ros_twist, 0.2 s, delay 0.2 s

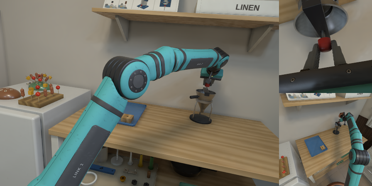R 976 -430 239, 70 7 -71, -8 100 1, 27. Camera -147 -384 439, 91 31 -27, 34 -94 9

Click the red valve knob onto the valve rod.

twist: {linear: {x: 0.004, y: 0.002, z: -0.022}, angular: {x: 0.00, y: 0.00, z: 0.00}}
gripper: {position: 0.001}
